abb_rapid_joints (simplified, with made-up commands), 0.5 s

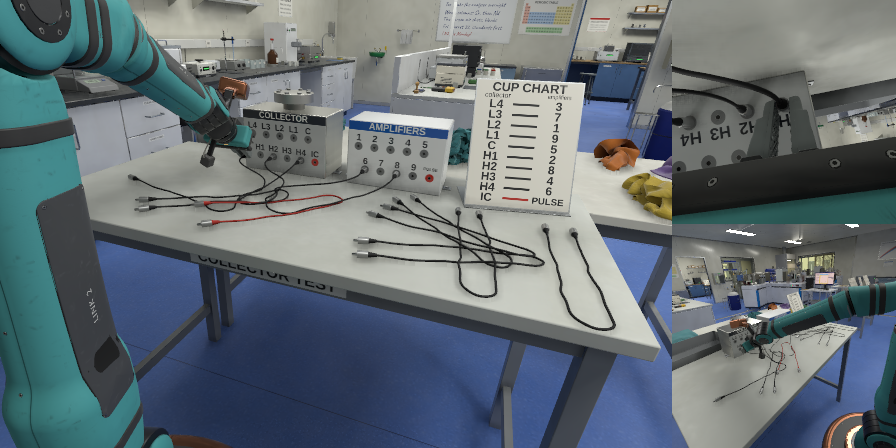R joints -16 -3 116 -32 18 39, 753 161 67, 78 5 -62, -6 100 1, 13. Camera -182 -386 364, 86 26 -43, 30 -95 3
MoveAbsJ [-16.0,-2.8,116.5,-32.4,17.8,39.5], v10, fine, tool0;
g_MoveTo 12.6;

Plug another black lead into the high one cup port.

MoveAbsJ [-16.1,-0.4,116.0,-51.2,18.5,61.0], v200, fine, tool0;
g_MoveTo 0.0;
